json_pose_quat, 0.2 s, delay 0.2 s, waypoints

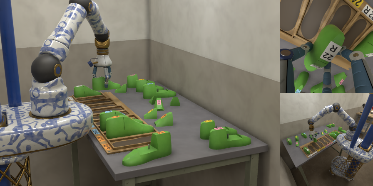R 388 426 961, -1 0 -100, -3 100 0, 40, tips 0 -41 147, 18 12 147, -17 13 147. Base. Camera -112 -1463 1456, 33 90 -27, 94 -35 -2
{"arm": {"position": [0.388, 0.426, 0.961], "rotation": [0.005, 0.016, -1.000, 0.000], "gripper": 0.040, "thumb": [0.000, -0.041, 0.147], "index": [0.018, 0.012, 0.147], "middle": [-0.017, 0.013, 0.147]}, "base": [0.000, 0.000, 0.000]}

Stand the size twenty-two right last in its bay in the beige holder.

{"arm": {"position": [0.353, 0.474, 0.962], "rotation": [0.003, 0.026, -1.000, -0.001], "gripper": 0.026, "thumb": [0.000, -0.027, 0.144], "index": [0.015, 0.003, 0.145], "middle": [-0.015, 0.004, 0.145]}, "base": [0.000, -0.001, -0.001]}
